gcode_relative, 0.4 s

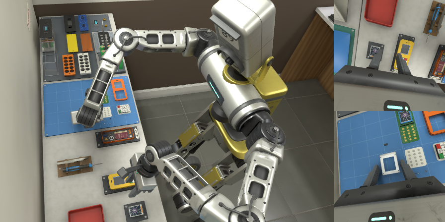R 510 -210 16, -5 -61 -79, -100 8 0, 58. L 438 164 94, 34 -3 -94, -8 -100 0, 40. Base. Camera 572 534 1006, -30 -54 -78, -93 34 12

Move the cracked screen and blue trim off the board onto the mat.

T1 G91 G1 X-1.9 Y-4.1 Z3.2 A0.8 B-0.1 C0.0 S55.9
